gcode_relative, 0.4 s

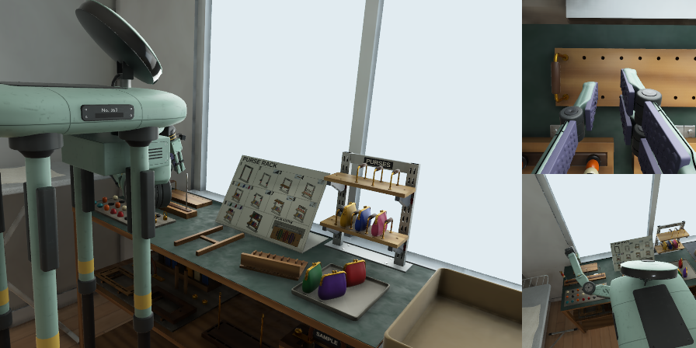R 746 461 933, 34 -1 -94, -1 -100 1, 21. Base. Camera -484 -941 1354, 78 58 -23, 61 -79 6

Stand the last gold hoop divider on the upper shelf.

G91 G1 X3.1 Y59.9 Z-25.8
